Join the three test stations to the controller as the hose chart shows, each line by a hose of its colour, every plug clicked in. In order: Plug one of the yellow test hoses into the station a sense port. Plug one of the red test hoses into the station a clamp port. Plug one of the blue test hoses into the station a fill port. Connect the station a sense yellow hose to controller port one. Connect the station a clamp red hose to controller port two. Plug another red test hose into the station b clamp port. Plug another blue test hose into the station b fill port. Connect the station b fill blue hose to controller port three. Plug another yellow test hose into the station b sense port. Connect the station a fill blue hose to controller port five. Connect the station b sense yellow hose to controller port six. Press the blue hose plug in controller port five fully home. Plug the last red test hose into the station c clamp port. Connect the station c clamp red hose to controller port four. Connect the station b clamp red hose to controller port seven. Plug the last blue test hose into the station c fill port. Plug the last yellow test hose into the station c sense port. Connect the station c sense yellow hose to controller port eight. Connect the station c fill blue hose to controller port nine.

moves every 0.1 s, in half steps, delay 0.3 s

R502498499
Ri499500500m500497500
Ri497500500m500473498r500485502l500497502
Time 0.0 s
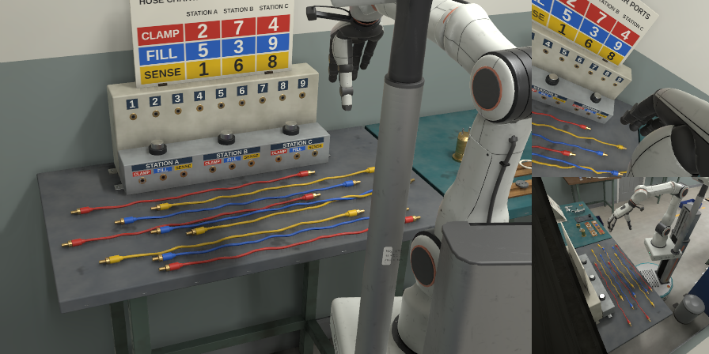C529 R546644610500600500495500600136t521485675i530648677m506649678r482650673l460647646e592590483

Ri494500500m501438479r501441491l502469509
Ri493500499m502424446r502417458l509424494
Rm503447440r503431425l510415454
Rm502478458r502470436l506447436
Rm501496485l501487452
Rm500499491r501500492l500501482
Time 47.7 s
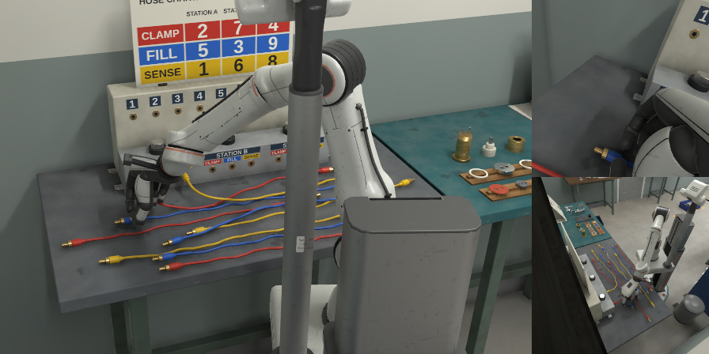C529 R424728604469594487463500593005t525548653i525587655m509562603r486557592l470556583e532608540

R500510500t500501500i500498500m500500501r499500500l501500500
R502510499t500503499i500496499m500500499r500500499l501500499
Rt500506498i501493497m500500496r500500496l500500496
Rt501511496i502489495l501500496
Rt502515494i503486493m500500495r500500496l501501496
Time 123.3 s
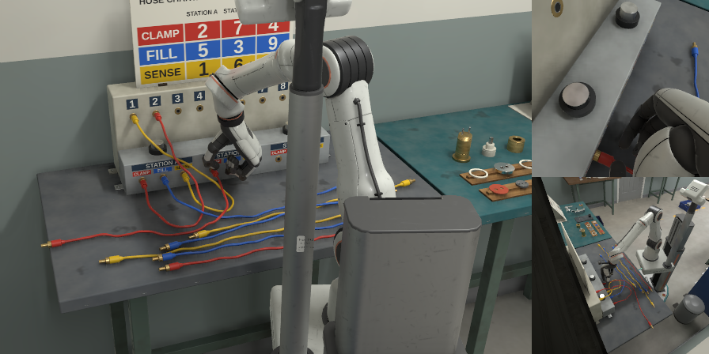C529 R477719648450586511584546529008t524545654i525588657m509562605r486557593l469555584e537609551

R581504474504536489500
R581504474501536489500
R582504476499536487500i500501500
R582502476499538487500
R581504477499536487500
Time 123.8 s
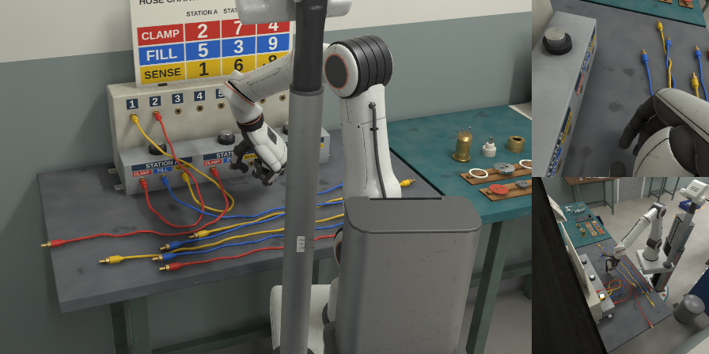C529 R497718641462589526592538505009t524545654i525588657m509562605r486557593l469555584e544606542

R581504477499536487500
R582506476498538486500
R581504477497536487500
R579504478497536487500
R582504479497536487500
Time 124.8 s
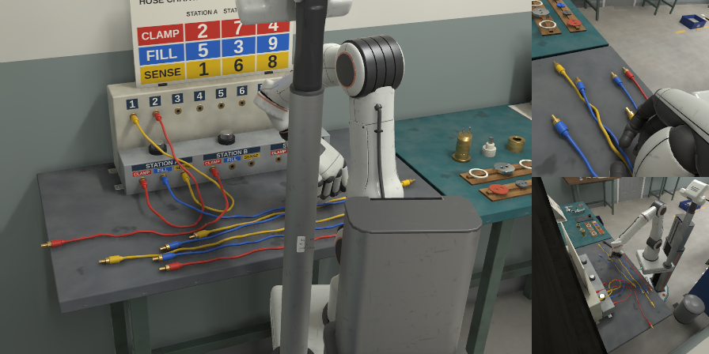C529 R543720630502593536581519445010t524544654i525589657m509562605r486557593l469555584e549605540

R582504481492536488500
R582504481491536489500i500501500
R581506483492536491500
R581506483492534491500t500499500
R566504485492528491500
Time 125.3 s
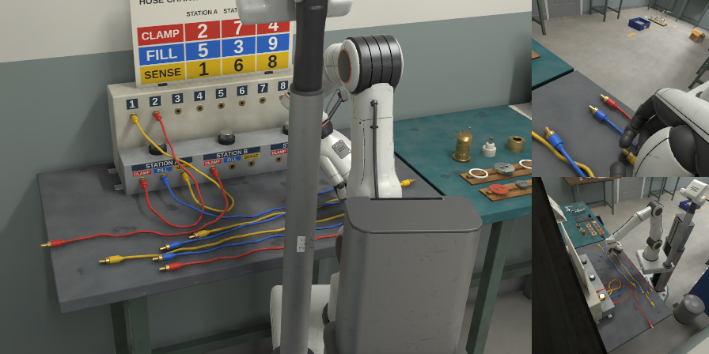C529 R565722625522594526560508420011t524544654i525590657m509562605r486557593l469555584e550606546

R547502490495520494500
R524500495497510497500
hold
hold
hold
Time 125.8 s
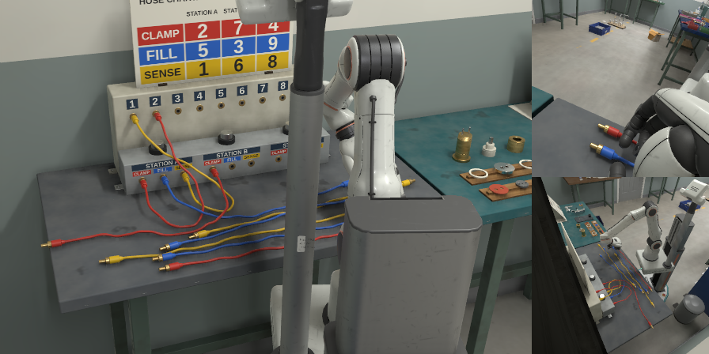C529 R583723621531594513538500408012t524543654i525590657m509562605r486557593l469555584e553608554

hold
hold
R500502500
hold
hold
hold
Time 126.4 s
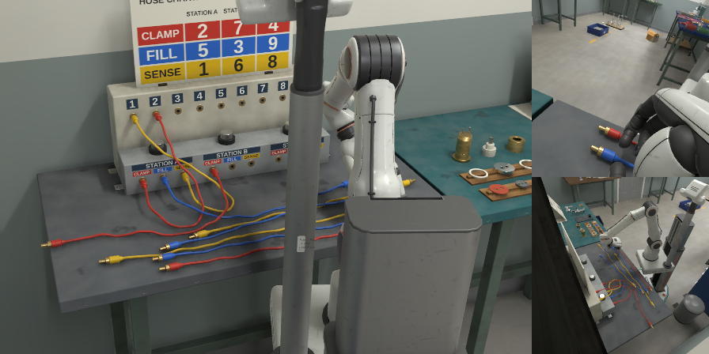C529 R583723620532594513538500408012t524543654i525590657m509562605r486557593l469555584e553608555

R513512491500502500500t501501500i500498499
R525528483t501505499i501495498m500500498r500500498l501500498
R521532484t500501500i500499500m500500501r500500501l501500500
R509528492t500505499i500496499m500500498r500500498l501500498
R502520496t500500501i500499501m500500501r500500501l500500501
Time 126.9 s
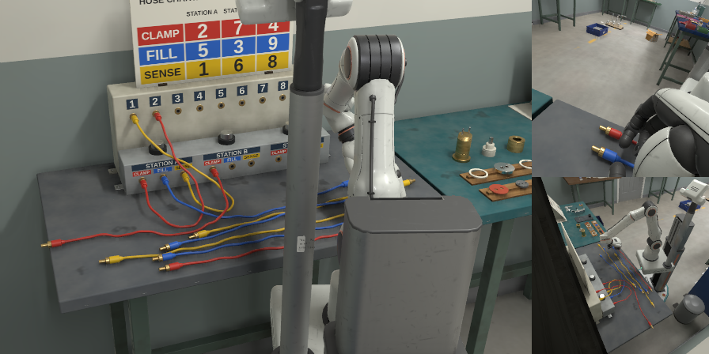C529 R585725620532594513537500407011t524543654i525589656m509562605r486557593l469555584e554609556

R502512499t500503501i500497501
R498504504500500500500t500503499i500496499m500500501r500500501l500500501
R498504510t501510495i502490495m500500496r499501496l500501497
R498506513t502514493i503486493r500500496l501501496
R496508511t501509496i502491496m500500495r500500496
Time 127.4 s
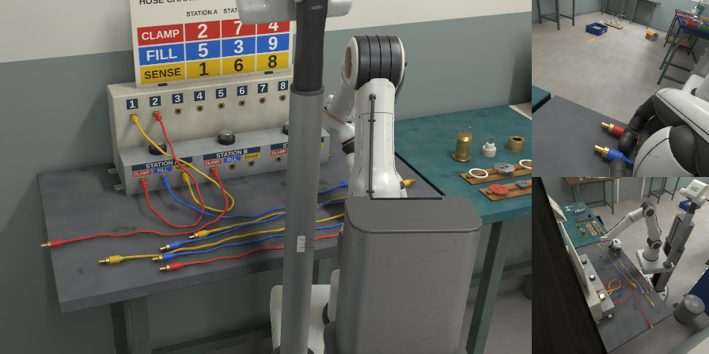C529 R587731618533594512537499407004t525548655i525585657m509561605r486557593l470555584e554609558

R498510507t500505498i500495498m500500495r500500496l501501496
R498512501t500501500i500498500r500500496
R500510500t500502500i500497500m500500496r500501496l500501497
Rt500507498i501492497m500500496r500501496l500501497
Rt501513495i502487494m500500496l500501497
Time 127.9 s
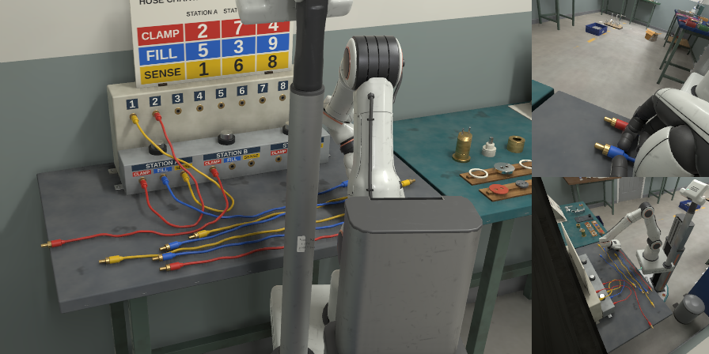C529 R586732621533594512537499407000t525552652i526582654m509562598r486558587l470557579e554611561

Ri502486494m500501496r499501497l500501497
Rr499501497l500501497
Rm500502498r499502498
Rm500502498r500502498
hold
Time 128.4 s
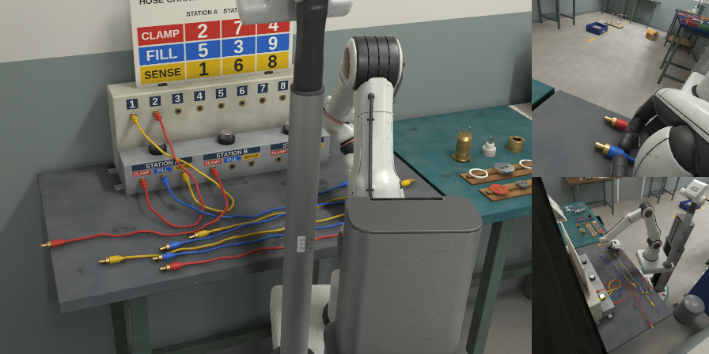C529 R586732621532594513537500407000t525552652i526582654m509562591r486559582l469559574e554611561

R500504500
R499498498
R495490497
R485482492
R463478485t500510496i502490495m500500499r499501499
R442480476t500505498i501495498l500501499
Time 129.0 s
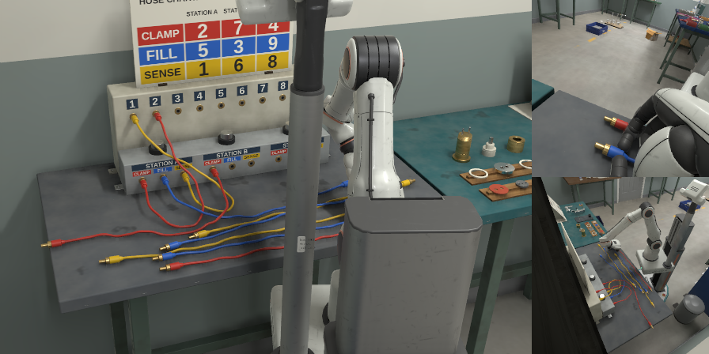C529 R585732621532594512537500407000t525552653i526581655m509564589r486561580l469559572e554611561

R424488471t500504498i501496498
R414494466t500506497i501494497
R412498466t500508497i501492496l501499500
R413496464500500503500t501510496i502491495m500500501
R423486467503492503500t501511495i502489494l501499501
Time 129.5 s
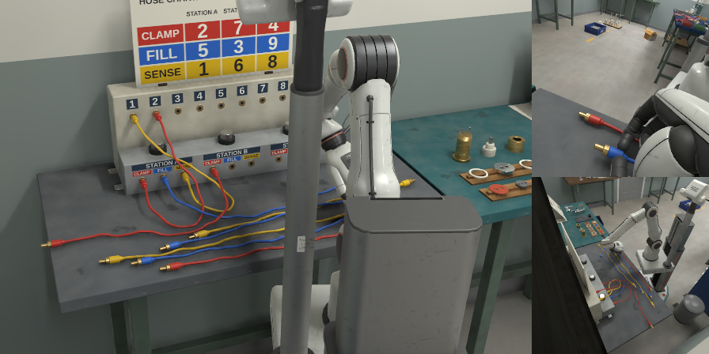C529 R571728616533594513537500407000t525551653i526581655m509564588r485561579l468560571e551609556

R434474470504484505500t501513494i502487493
R448462474505476506500t501514493
R457454479507470508500t501516493i503484492
R463452482508466509500
R461458489508466509500
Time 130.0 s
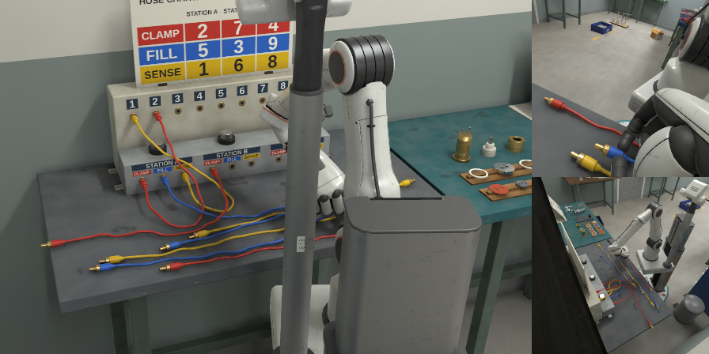C529 R550724607531593518545502411000t525552653i526581655m509564589r485561579l469559572e546607548

R457472506508466509500
R454488524507466508500
R452496534507466508500
R452500536506466510500
R454500535506466510500
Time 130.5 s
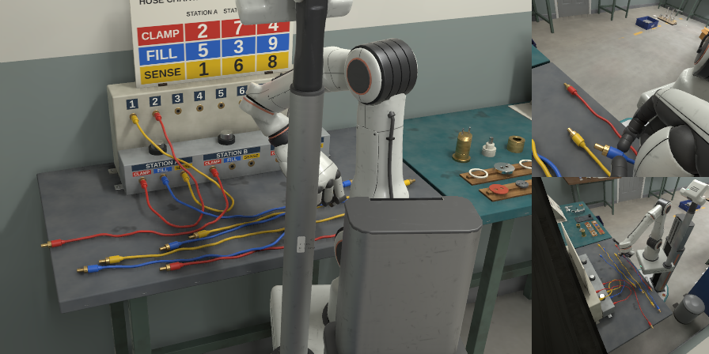C529 R538714606516593533570513430000t525552654i526581656m509564589r485561579l469559572e552603531

R454498538506466510500
R452498539505466512500
R454498538505466512500
R455498540505464512500
R453498541503464513500
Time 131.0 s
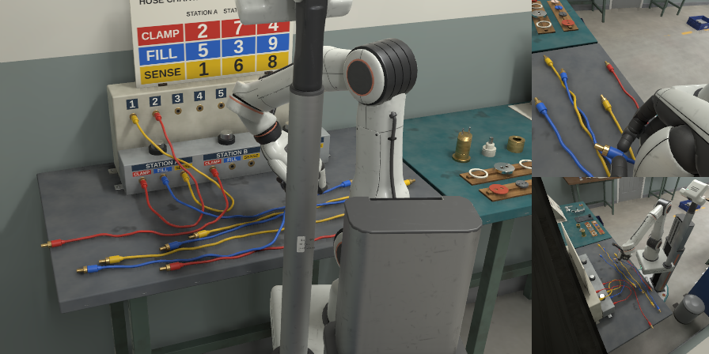C529 R524714617497592540587522456000t525552654i526581656m509564589r485561579l469559572e552603530

R453498541503466513500
R456498541503466513500
R456500541501464513500
R455502540501464513500
R458512534501466513500
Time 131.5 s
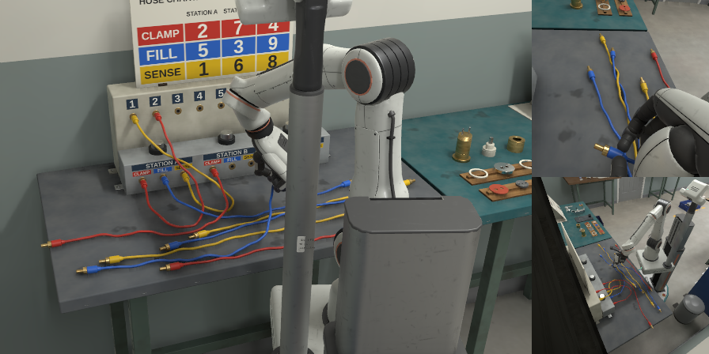C529 R509714628475589537594532486000t525552654i526581656m509564589r485561579l469559572e552603531

R461524529501466513500
R462534523501466513500
R465540520499470511500
R473532527499480508500
R479522534500488506500
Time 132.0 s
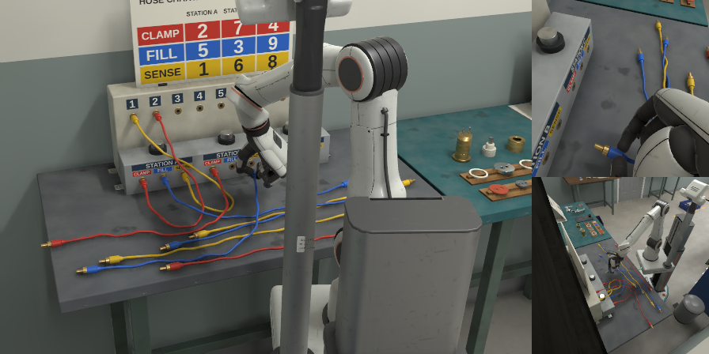C529 R496718636455586525589542517000t525552654i526581656m509564589r485561579l469559572e549604535

R488512532
R495506525
R499502514
hold
R502498499
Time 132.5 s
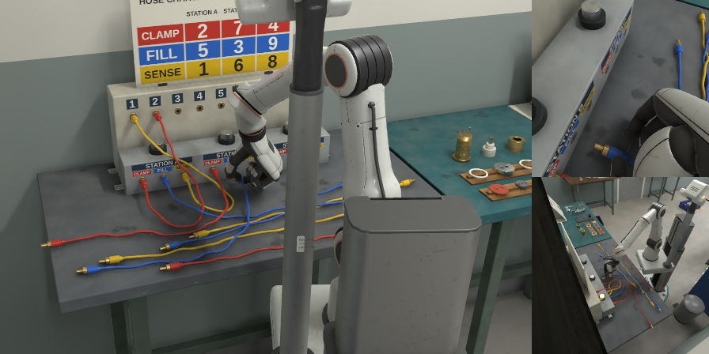C529 R488725644448584517584546529000t525552654i526581656m509564589r485561579l469559572e544606543

hold
hold
hold
R498494510500496500500
R493490522500494500500
R493492522
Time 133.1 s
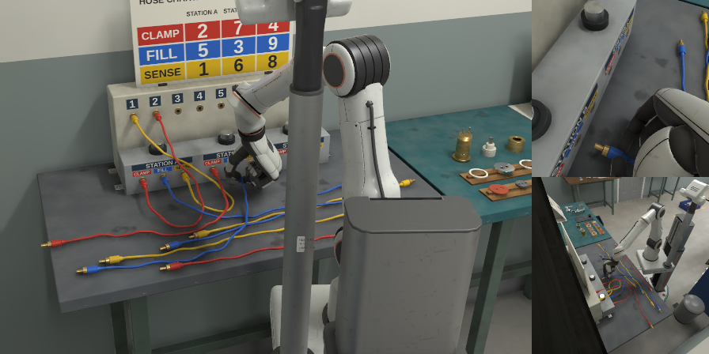C529 R488725645448584517584546528000t525552654i526581656m509564589r485561579l469559572e544606544

R496498517500498500500
R498498513
R498496513
R498498510
R498500507
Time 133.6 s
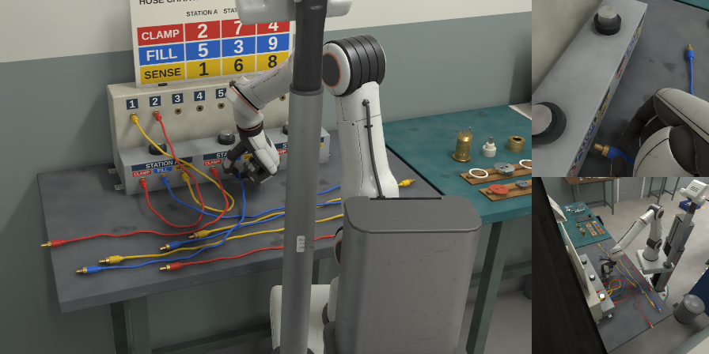C529 R486724649448584515583546531000t525552654i526581656m509564589r485561579l469559572e542607547

hold
hold
hold
R503498500
hold
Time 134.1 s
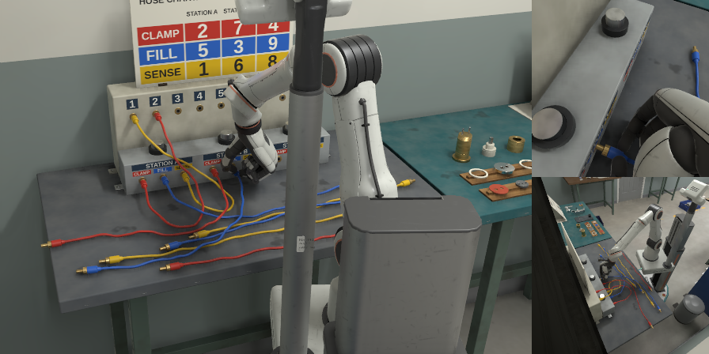C529 R485724651448584515583546531000t525552654i526581656m509564589r485561579l469559572e541608549

R503496500
R503496500
hold
hold
R498498507t502519490i504481488
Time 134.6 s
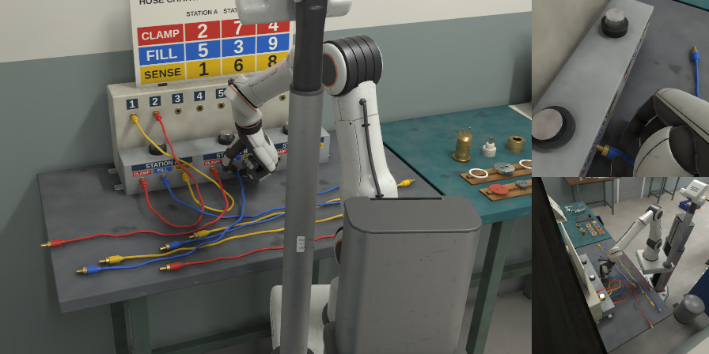C529 R485724652448584516583546531000t525552654i526581656m509564589r485561579l469559572e541608549

R495496515t502520490i504480488
R492496521t503521489i504479487
R489496521501498502500
R486492520i503478487
R486490520i503479488
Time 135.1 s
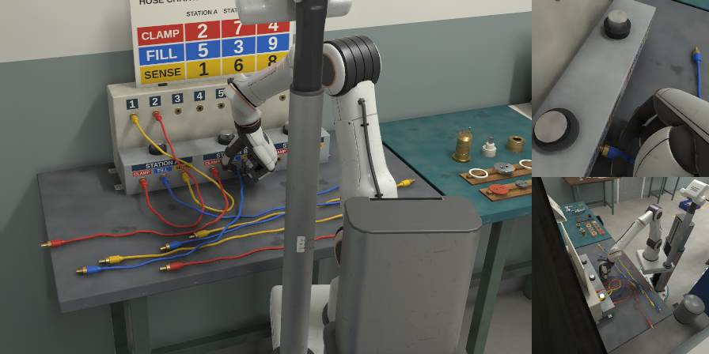C529 R485724653448584515583546531000t524553654i527581656m509564589r485561579l469559572e540608550

R487492519
hold
hold
hold
R501496502
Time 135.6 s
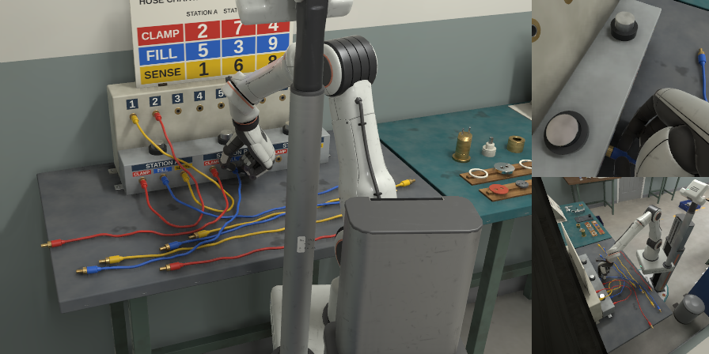C529 R483724655448584516583546531000t520553654i525582657m509564589r485561579l469559572e539609553

R508498493
R509500492
R506500495
R503498500
R498498504
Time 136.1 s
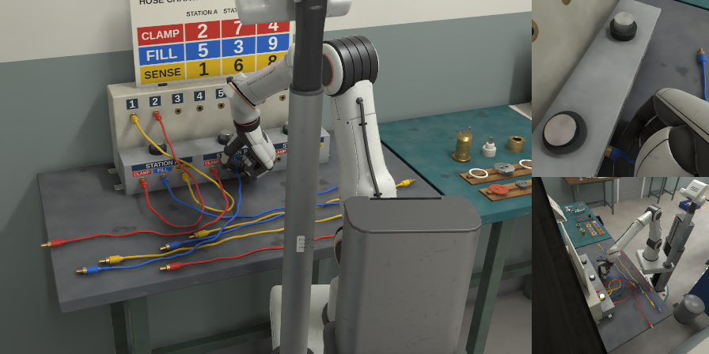C529 R484724655447583516583547532000t522553654i526581657m509564589r485561579l469559572e540609552

hold
hold
R501498502
R503498500500500500500t504516492i503484491
Rt501506498i501494498
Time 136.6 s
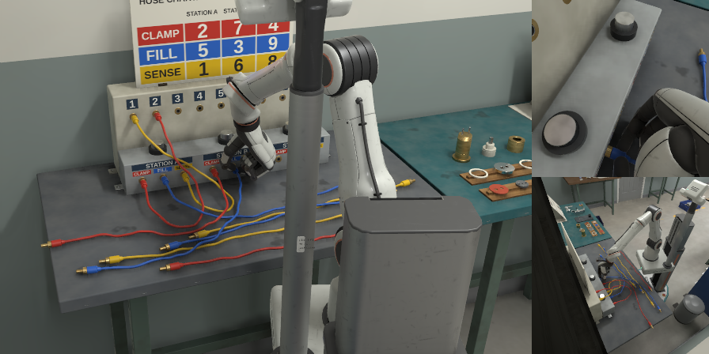C529 R484724655447584516583546531000t521553654i526581657m509564589r485561579l469559572e540609552

Rt500499500i500501500l500500501
Rl500500501
Rt501498500i500502500l501500500
Rt501498500i500502500l501500500
Rt501495500i499506500m500499502r500499502l501499501
Rt502494500i499505499m500499508l500500504
Rt502497500i499503499m500499508r501497508l501499505
Rm500500509r500498505l502496506
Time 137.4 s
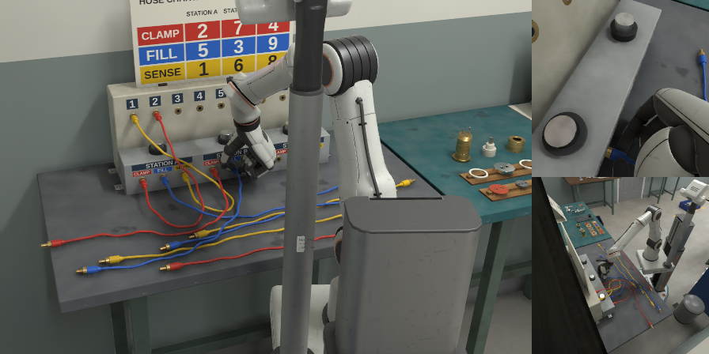C529 R484724656447584516583546531003t521550654i525584657m509564589r485561579l468559572e540609552

Ri500499500m500500503r500498509l501497507
Rt501500500m500500503r500499507l501499505
Rm500500503r500499506l500501504
Rr500500503l501500502
Rm499500503
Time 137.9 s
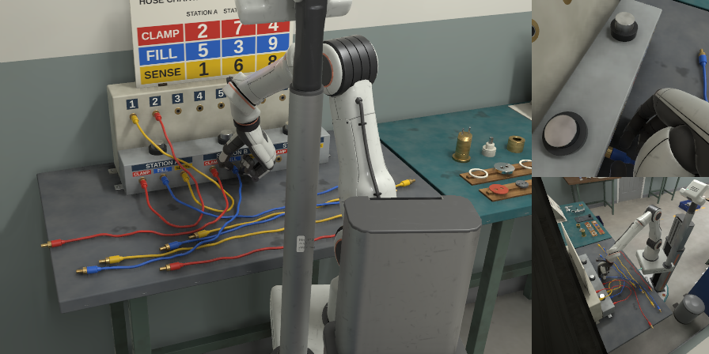C529 R484724656447584516583546531009t524546654i525588656m509563600r486558588l469555580e540609552

Rm499500503
hold
Rm500499502
R502498496
Rm500500501
hold
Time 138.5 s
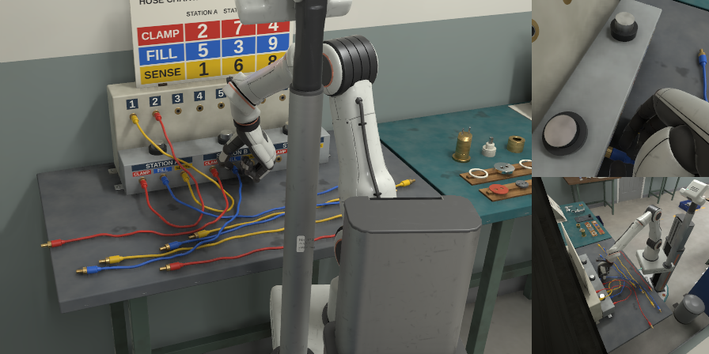C529 R484724655447584516583546531008t524545654i525588657m509562604r486557594l470556584e540609552

hold
R510488494
R518476484i500501500
R515462468502494499500
R505454454502488496500t500499500
R479448439502480493500
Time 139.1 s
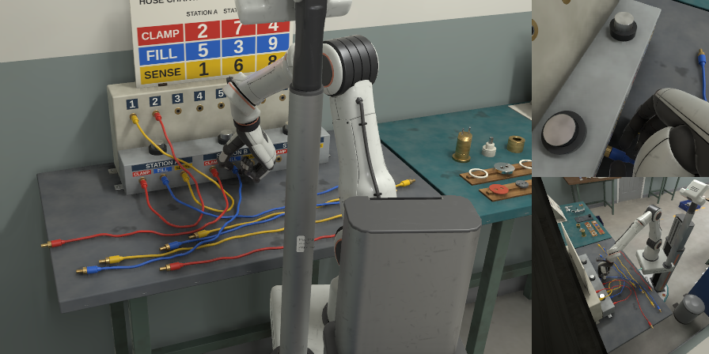C529 R484723655447584516583546531008t524545654i525588657m509562605r486557594l470556584e540609551

R457446429503472492500t500498501i500501500
R444446424505466490500
R443448422505466490500t500498500
R445456418505466493500
R445468416505466493500
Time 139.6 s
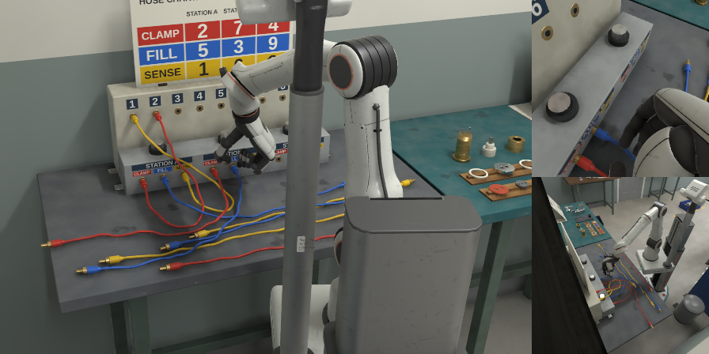C529 R482711641449586510579542544010t524544654i525589657m509562606r486557594l470556584e546605539

R445480410505466493500
R448492404506464495500
R450498403506464495500
R450500403506466495500
R448500402507466496500
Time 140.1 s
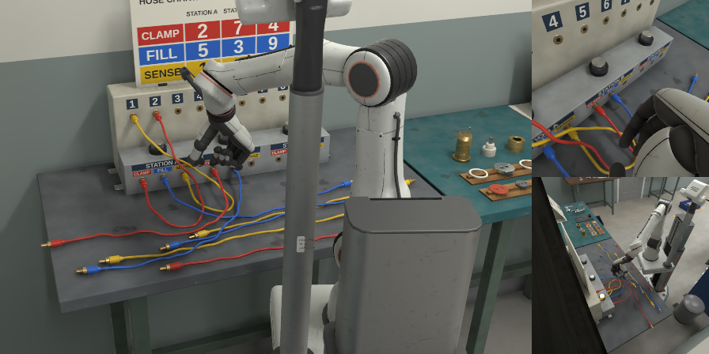C529 R467701619455589501565532569012t524543654i525590657m509562606r486557594l470556584e553603528

R450500400509466498500
R450498400509464498500
R450498403507464496500
R450500403506466498500
R450502403507466499500
